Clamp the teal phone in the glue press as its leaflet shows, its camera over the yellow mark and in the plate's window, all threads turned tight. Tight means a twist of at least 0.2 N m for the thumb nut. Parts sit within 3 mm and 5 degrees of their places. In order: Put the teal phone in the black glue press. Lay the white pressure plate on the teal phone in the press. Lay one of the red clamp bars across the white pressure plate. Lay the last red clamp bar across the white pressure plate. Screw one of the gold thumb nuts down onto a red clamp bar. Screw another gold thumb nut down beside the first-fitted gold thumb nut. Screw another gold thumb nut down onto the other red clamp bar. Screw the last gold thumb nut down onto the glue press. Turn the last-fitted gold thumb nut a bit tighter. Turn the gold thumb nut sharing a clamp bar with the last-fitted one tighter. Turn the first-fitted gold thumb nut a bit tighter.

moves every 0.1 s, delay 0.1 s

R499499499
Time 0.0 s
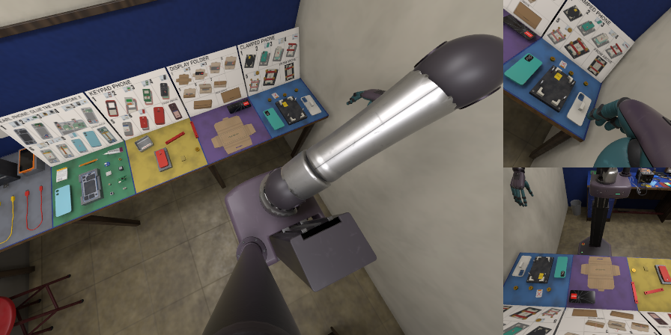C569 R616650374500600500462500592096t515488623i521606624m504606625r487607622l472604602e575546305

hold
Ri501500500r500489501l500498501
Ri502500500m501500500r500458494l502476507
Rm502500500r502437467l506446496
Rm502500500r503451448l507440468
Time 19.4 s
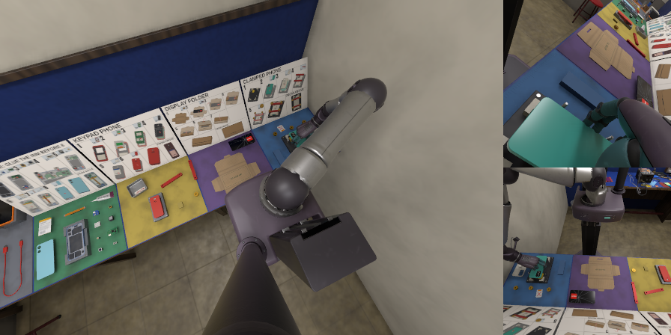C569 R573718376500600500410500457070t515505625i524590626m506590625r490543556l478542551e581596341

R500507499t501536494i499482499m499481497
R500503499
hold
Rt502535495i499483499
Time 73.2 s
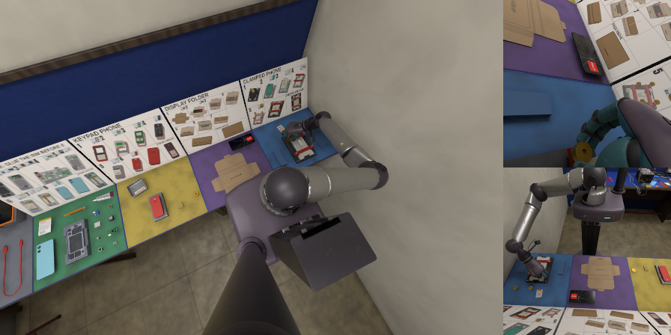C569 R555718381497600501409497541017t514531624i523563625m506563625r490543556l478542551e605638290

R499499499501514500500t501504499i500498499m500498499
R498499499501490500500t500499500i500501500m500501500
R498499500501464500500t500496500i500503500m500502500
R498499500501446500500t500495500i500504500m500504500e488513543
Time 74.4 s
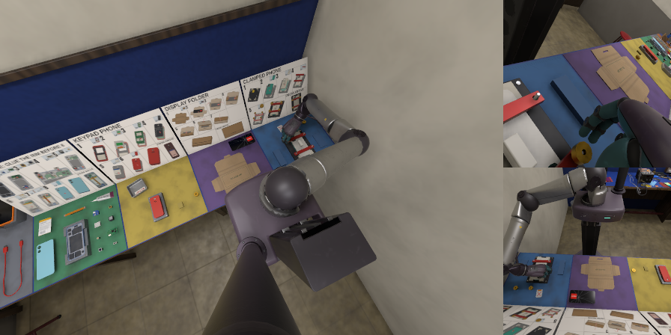C569 R555718381497600497457497410039t515520624i524574625m506574625r490541564l479539558e588633331

R499499499500427498500
R499499499500427498500r500499501e480478527
R499500498500426498500
R499500498500426499500
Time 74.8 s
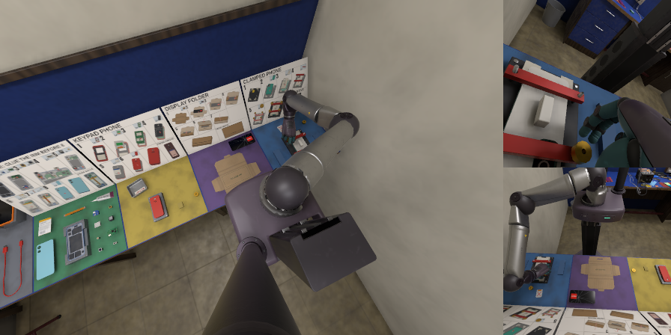C569 R555718380501600497529497404039t515520624i524574625m506574625r490540566l479539560e581626341

R499499498500427499500e496470509
R498499498500428499500
R498499497500428499500e503467500
R498499497499428499500
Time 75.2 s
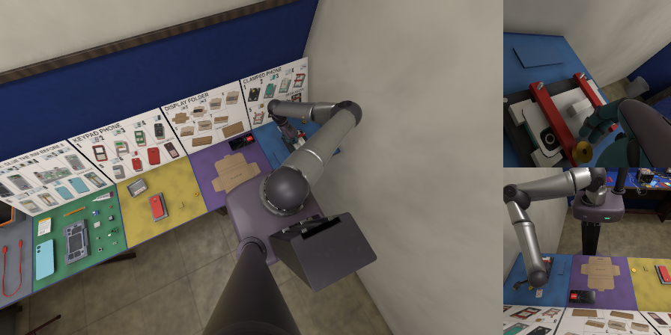C569 R555718380504600499595496469039t515520624i524574625m506574625r490540566l479539560e581614343

R499499496499428499500e511464490
R500499496499428500500e514461485
R500499496500428500500e518461479
R501499496500428500500e520462474
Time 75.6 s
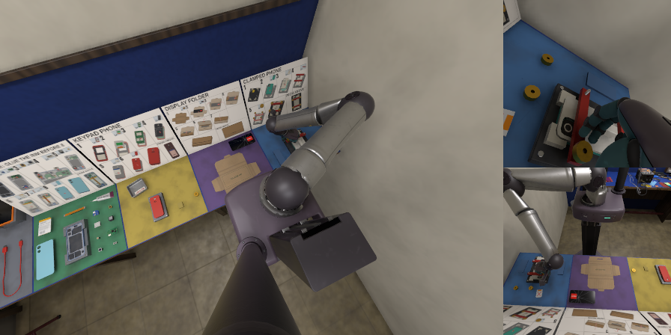C569 R555718380504600501591496541039t515520624i524574625m506574625r490540566l479539560e585602339

R501500496500429500500e521466470
R502500497499430500500e523471465
R504499497499432500500
R505499498500434500500
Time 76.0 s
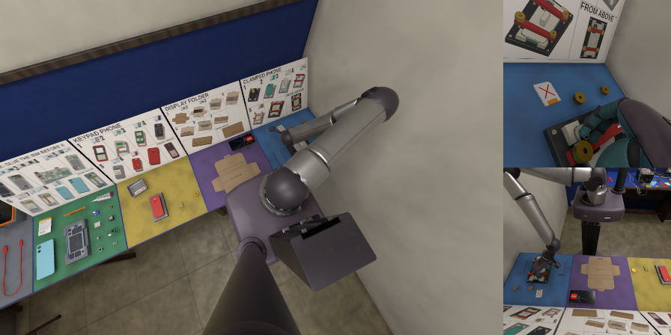C569 R555718380503600503531496595039t515520624i524574625m506574625r490540566l479539560e591592330

R505499499500436500500
R504499501500438501500t500505500i500495500m500494500
R502499501500447501500t500511500i500489500m500488500
R502499501500458501500t500511500i500489500m500488500
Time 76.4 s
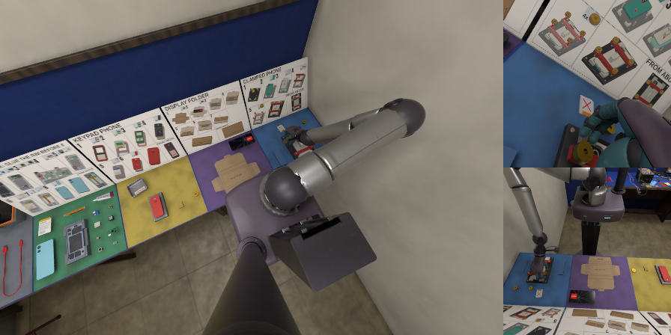C569 R555718380500600503457497590033t515523624i524571625m506571625r490540566l479539560e602597313

R501499501500475501500t500510500i500490500m500493500
Rt500499500i500501500m500499499
Rt500504498i499500499m500497498r500501498l500501498
Rt500511496i498496498m500494497r500500497l501500497
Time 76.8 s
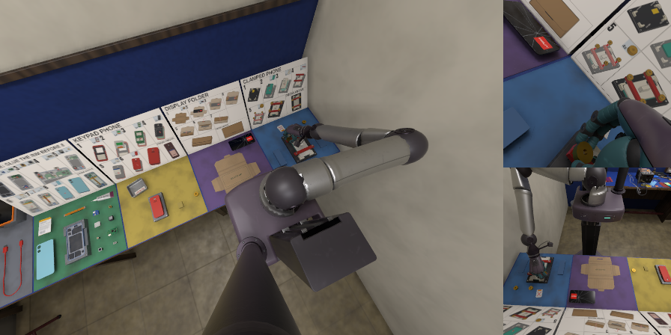C569 R555718380499600503433497574020t516529625i524564626m506565626r490540566l479539559e606605305

Rt500510496i499496498m500495497r500500497l501500497
Rt500512496i499493498m499492497r500500497l501500497
Rt500509498i500495499m499493498r500500497
Rr500500497l500500498
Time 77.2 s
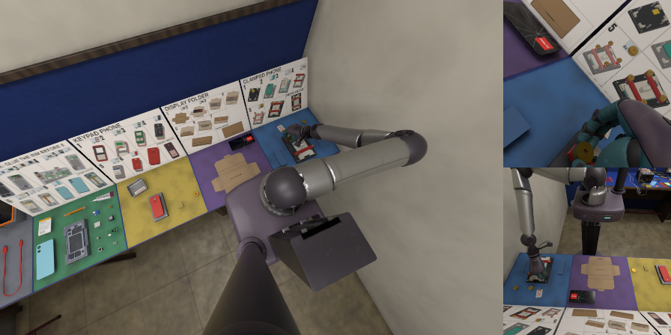C569 R555718380498600503433497574018t516531623i523563625m506564625r490540562l479539556e606605305

R501498501t499510498r500500497l500500498e499497502
Rl500501498
Rt500512496i499495498m500493497r500501497l500501498
Rt500514496i499494498m500492497
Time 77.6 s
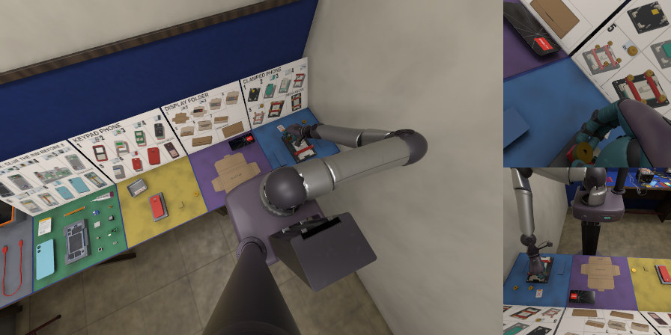C569 R555718380498600503433497574018t516531624i524563625m506564625r490540559l479540553e606605306

Rt499515495i499493498l500501499
Rr500501499l500501499
hold
R501499501501505500500
R503498501501515499500r499502499
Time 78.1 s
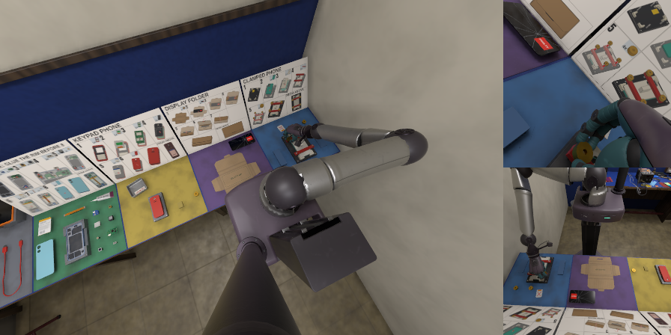C569 R556718380498600503434496575017t516531624i524563625m506564625r490542556l478541551e606604306

R503498500501529499500
R503499499500544499500
R502499498500555499500e463460558
R501499498500562499500
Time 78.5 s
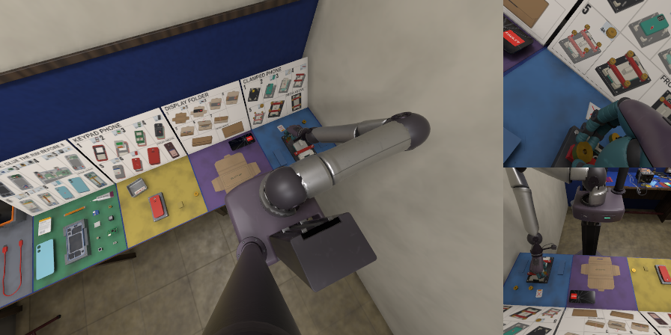C569 R555718380499600504479496598017t515531624i524562625m506564625r490543556l478541551e599593318

R500499498500565499500e462492554
R499499498500568499500e466506548
R499499498500570499500
R498499498499571499500e472527537
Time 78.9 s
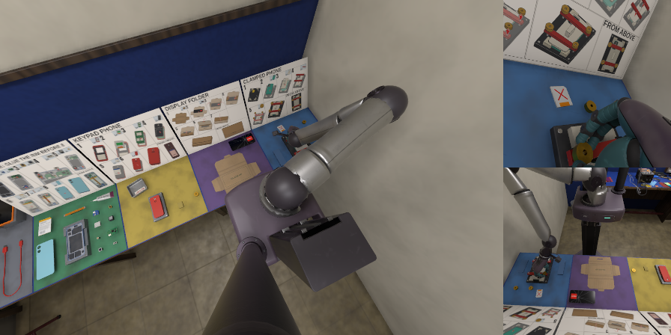C569 R555718380501600504546496589017t515530624i524562625m506564625r490543556l478541551e588593334

R498499498499572499500
R498499499499573499500e482536524
R499499499499574500500
R499499499500574500500
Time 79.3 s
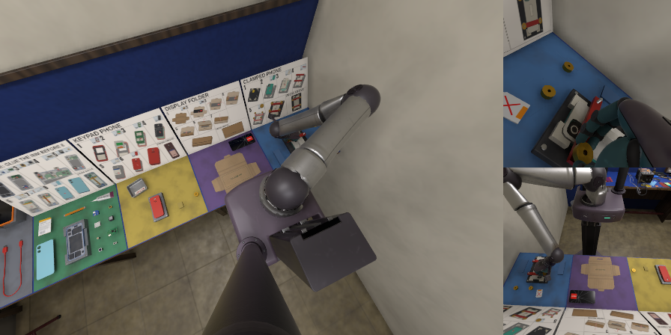C569 R555718380504600501597496525017t514531624i524561625m506564625r490543556l478541551e581604343

R499499500500574500500e492538508
R499499500500573500500
R500499500500573500500
R500499500500572500500
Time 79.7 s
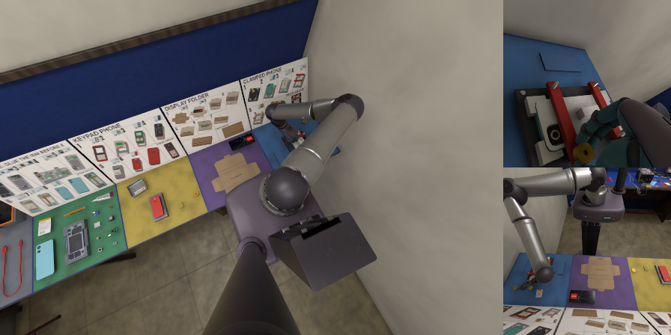C569 R555718381504600499582496443017t513531624i524561625m506564625r490543556l478541551e579616345

R500499500500572501500t503515496m500491497e505531492
R500499500500573501500
R500498500500573501500
R501498500500573501500
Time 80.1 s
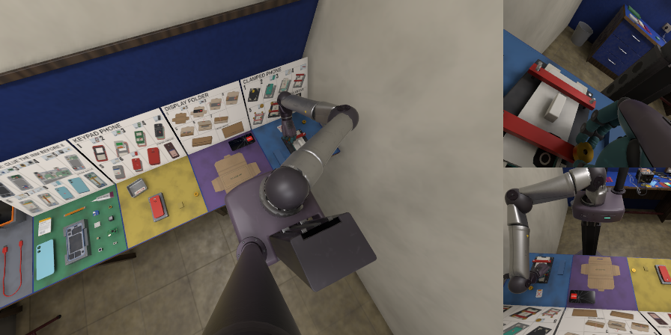C569 R555718381501600496510496401017t514531624i524562625m507565626r490543556l478541551e582625341

R501498500501572500500
R501498500501572500500e533518456
R500498499501573500500
R500498499501573501500
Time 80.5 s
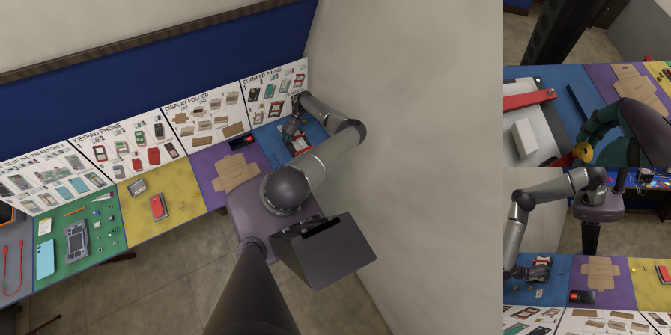C569 R556718381498600497425497434017t515532624i524563625m507565626r490543556l478541551e591631328

R500498499501573501500
R499498499502573501500
R499498499502572501500e528503424
R499498499502571501500
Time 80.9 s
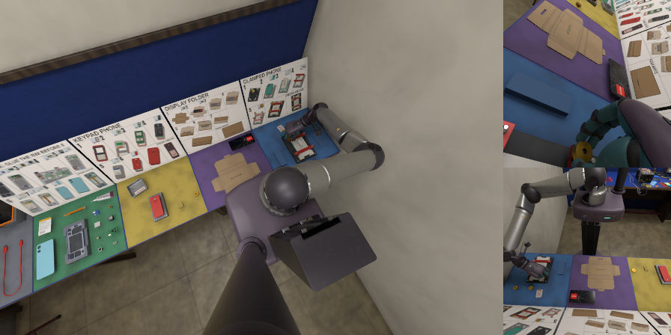C569 R556718381497600500400497503017t516532624i525563625m507564626r490543556l478541551e603634305

R499499499502563501500
R499499500501551500500
R499499500t500507498i499496499m500495498
R499498500501503500500t500501500i500501500m500501500
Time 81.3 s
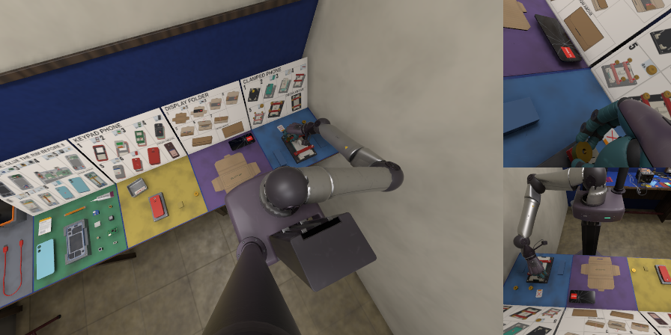C569 R556718381497600502422496562018t516530624i525563625m507564626r490543556l478541551e608628292

R499498501501476500500t500498500i500503500m500503500
R500498501501453500500t500497500i500504500m500505500
R499499501500438500500t499491500i500509500m500510500r500499502l500499502
R498500500499430500500t499491500i499510500m500507500r501497503l501497503e478512563
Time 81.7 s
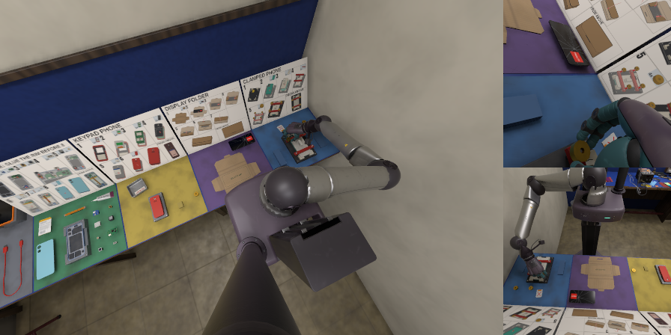C569 R556718381497600502403496526028t516526624i525569625m507570626r490543556l478541552e605633298

R498500500499427500500t499494500i499506500r500499505l501498505
R497500500499426500500i499501500r500499503
R497499500499426499500i500499500r500500502
R497499499499426499500r500500502l500500502
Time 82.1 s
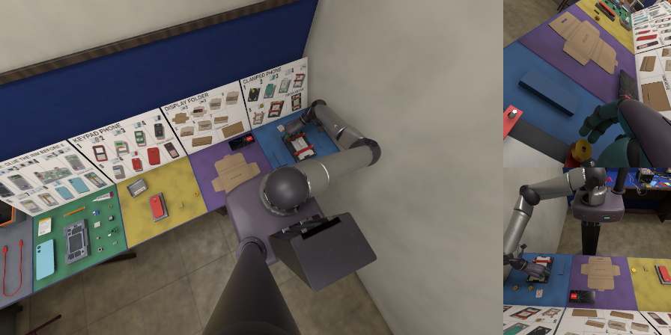C569 R556718381497600499416497446039t516520624i524574625m507574626r490541561l479539556e596633321

R498499499499426499500r500500502
R499499498498426499500r500500502l500500502
R499499499498426499500r500500502
R498498498498426499500r500500502l501500502e474482530
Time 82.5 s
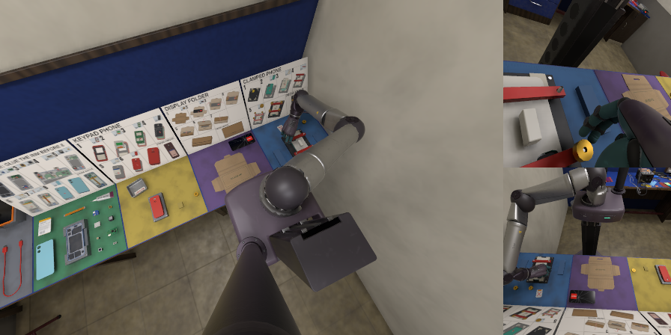C569 R556718381500600498484498401039t516520624i524574625m507574626r490541564l478539558e584627338

R498498498499426499500r500500502
R498498497499426499500
R498499497499426499500m500500499r500499501
R498499497499427499500e496471507
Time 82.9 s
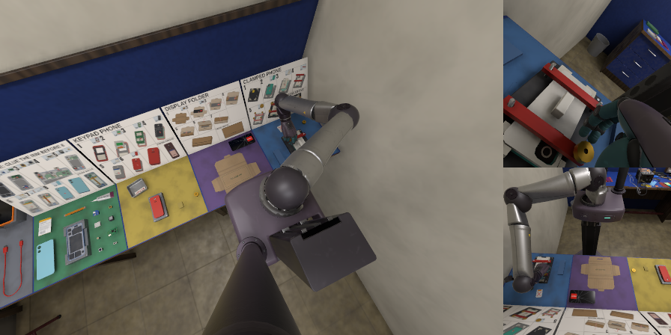C569 R555718381502600498564497423039t516520624i524574625m507574626r490541566l479539560e579619344

R498499497499427499500
R498499496499428499500
R499498496499428499500e505465495
R499499496499429499500e511465489
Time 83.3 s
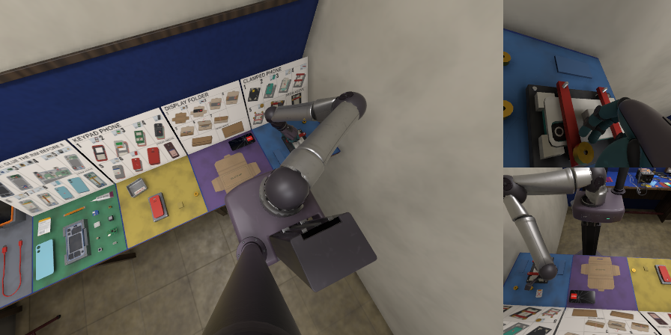C569 R555718381504600500600496497039t516520624i524574625m507574625r490540566l479539560e580608344

R500499496500429500500e512465485
R500500496500428500500e517465479
R501499496500429500500e518466475
R502499496500430500500e522471469
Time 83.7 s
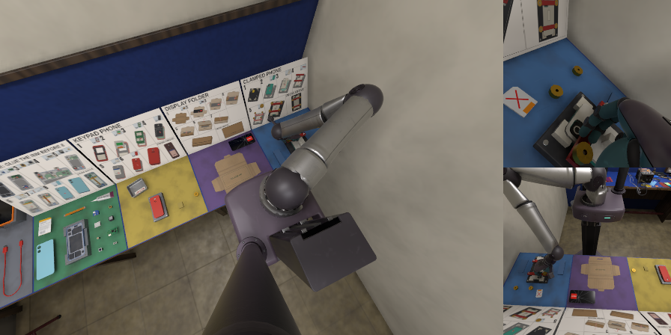C569 R555718380503600502569496573039t516520624i524574625m507574625r490540566l479539560e585597339

R503499497500432500500e525477464
R505500498500434499500
R505499499500436499500e534498452
R504499500500438500500e539514444
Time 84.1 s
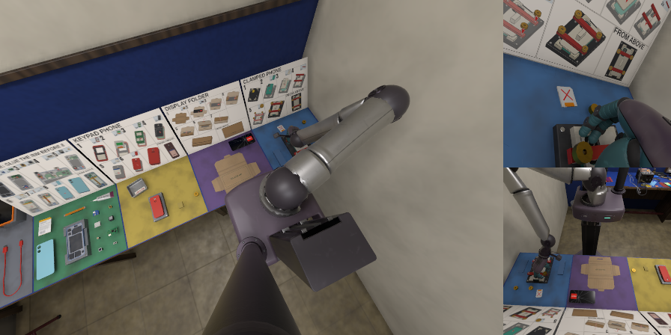C569 R556718380502600504497496600039t516520624i524574625m507574625r490540566l479539560e593590327

R503499501500445501500t499512500i500488500m500489500e540530440
R502500501500455501500
R502500501500469501500t500512500i500487500m500488500e524536459
R502499502500483501500t500502499i499499499m499499499
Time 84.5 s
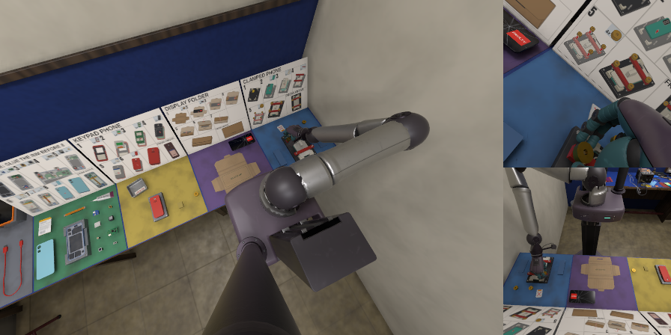C569 R555718380499600503443497582019t515530625i524564626m507565626r490540566l479539560e603600310

Rt501507497i499496498m499497498r500501498l500501498
Rt501513495i498493497m499494497r500500497l500500497
Rt500509497i499494498m500496498r500500497l501500497
Rt500509498i499493499m500496499r500500497l501500497
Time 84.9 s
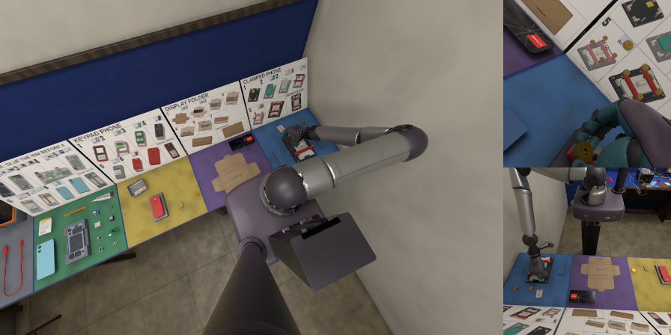C569 R556719380498600503438497579018t515531624i524564625m506564625r490540563l479539557e605603308

R500498501501502500500t500512497i499492498m500495498r500500497
R501498500501511499500t500514496i498491497m500494498r500500497l500500498
R502498500501522499500t500515495r500500497l500500498
R502499499500537499500l500500498e474462543
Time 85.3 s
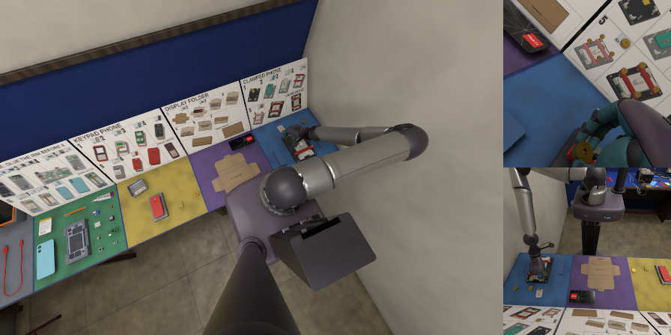C569 R555719380499600503446497584017t515531624i524564625m506563625r490540560l479539554e604600310

R502499499500549500500r500501497l500501498
R501499498500558499500
R500499498501562499500e459487556
R499499498500565499500t501514496r499501499l500501499e463502549
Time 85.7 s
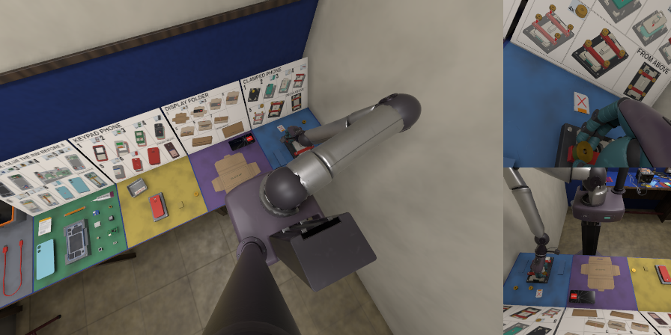C569 R556718380500600504505496600017t514531624i524564625m506563625r490541557l479540552e592590328

R499499498500567499500e469514541
R498498499500569499500
R498498499499570499500r500502499l500501499e476527530
R498499499499571499500
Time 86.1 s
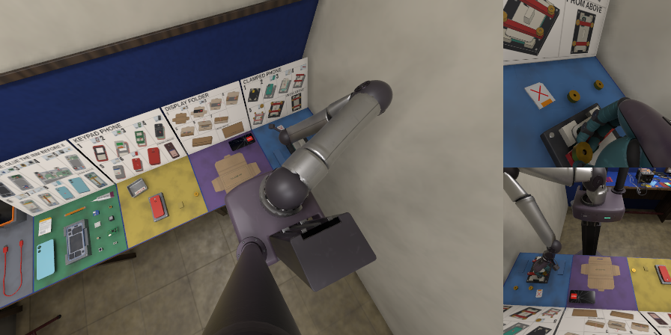C569 R556719380503600503574496567018t514530624i524563625m506562624r490542556l478541551e582596341

R498499499499571500500e486533518
R498499500500571500500
R498499500500571500500e493537509
R499499501500571500500
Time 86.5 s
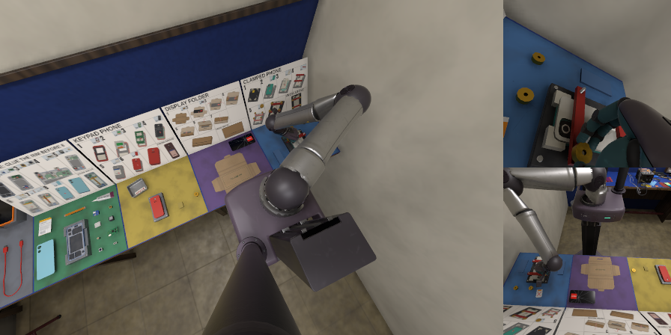C569 R555719380504600500599496491017t513530624i523563625m506562624r490543556l478542551e578607346

R500499501500571501500t504516495
R500499501500570501500
R500499501501570501500e505530494
R501499501501571500500
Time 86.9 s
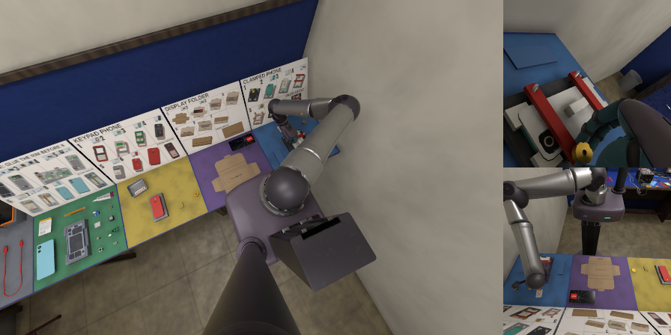C569 R555719380503600497561496421017t513531624i523563625m506563624r490543556l478542551e578617345

R501499501501571500500
R501498501501571501500
R501498501501571501500e525522472
R501498500501571501500
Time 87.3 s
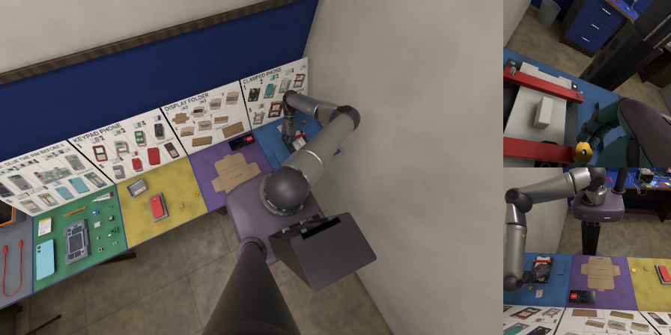C569 R555718380501600496484496401017t513531624i524563625m506563624r490543556l478542551e584625339

R501498500501571501500
R501498500501571501500
R501498500501571501500
R500498499502572501500
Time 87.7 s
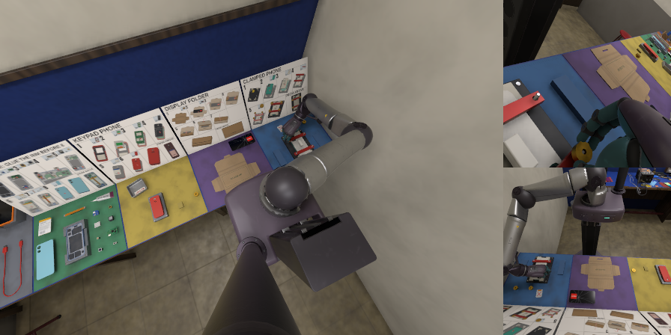C569 R555718381498600497417497445017t513531624i524564625m506563624r490543556l478542551e595629324

R500498499502571501500e534505427
R500498499502570501500
R500498499502567501500
R500498499502555500500
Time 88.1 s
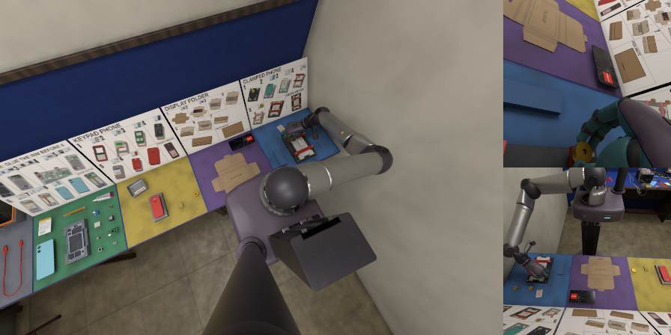C569 R555718381497600500405497531017t513531624i524564625m506563624r490543556l478542551e605629302

R500498500502539500500t503511497i499493498m500496499
R499498500502514500500t501504499i500498499m500499499
R499498500502490501500t500499500i500501500m500501500
R499498501501465500500t500497500i500503500m500503500
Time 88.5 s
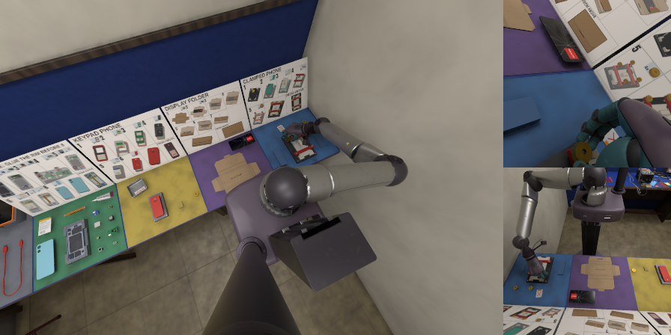C569 R556718381497600502412496547019t513530624i524565625m506564624r490543556l478542551e607626296

R499498501500446500500t500495500i500505500m500505500
R500499502500434500500t501490500i500510500m500510500r500498504l500498504
R499500502499429500500t501492500i500507500m500507500l500499503
R499499501499428499500i500503500r500498506l501498505
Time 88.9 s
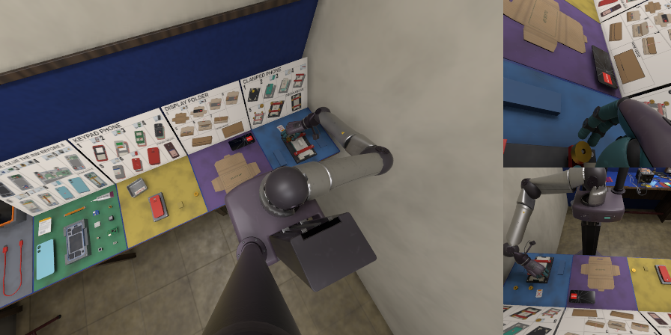C569 R556718381496600500402496481037t514521624i524574625m506573625r490541559l478541553e601630312

R498499501499428499500t501499500l501500503
R499499500500428499500r500500504l500500503e461492561
R499500500499428499500r500500502l500500502
R499500499499427499500r500500502
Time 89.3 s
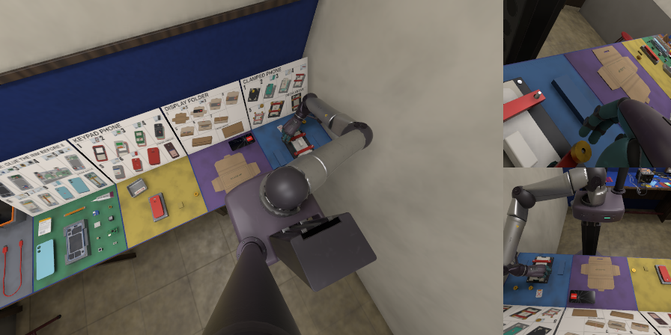C569 R555718381498600497457497410038t515520624i524574625m506573625r490541564l478540558e589628332

R499500499499427499500r500500502l500500501
R499499499500427499500l500500501
R498499499500427499500e480478522
R499499499500427499500
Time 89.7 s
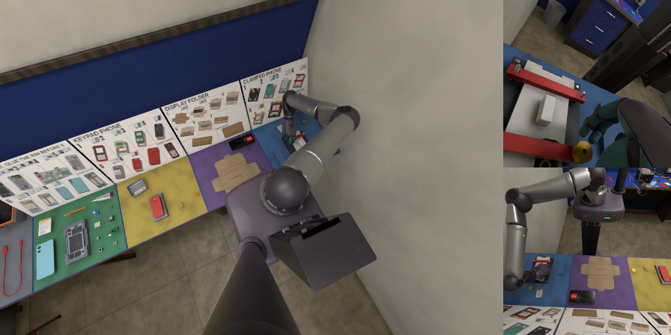C569 R555718381501600497529497404038t515520624i524574625m506573625r490541566l478540559e580621343

R498499498500428499500l501499501
R498499498500428499500e494471507
R498499497500428499500
R498499497500428500500e502469498
